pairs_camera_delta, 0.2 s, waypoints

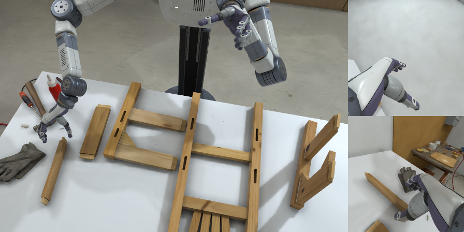R -466 84 1116, 4 88 48, -96 17 -23, 80, tips 15 -1 124, 21 94 125, 4 94 125, -12 95 121, -27 95 107. L 120 -228 730, -70 50 -51, -72 -44 54, 96, tips 15 12 123, 21 -106 124, 4 -106 125, -13 -107 122, -28 -104 102. Base. Camera 1887, 0 -55 -83

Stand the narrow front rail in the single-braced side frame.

R: position x=-13 y=+32 z=-7 rotation rx=-4.0 ry=+5.6 rz=+6.4 grip=+1 thumb thumb_x=+0 thumb_y=+0 thumb_z=+0 index index_x=+0 index_y=+0 index_z=+0 middle middle_x=+0 middle_y=+1 middle_z=+0 ring ring_x=+0 ring_y=+0 ring_z=+0 little little_x=+0 little_y=+1 little_z=+0 | L: position x=+0 y=+1 z=+0 | base forward=+0 left=+0 turn_left=+0.0
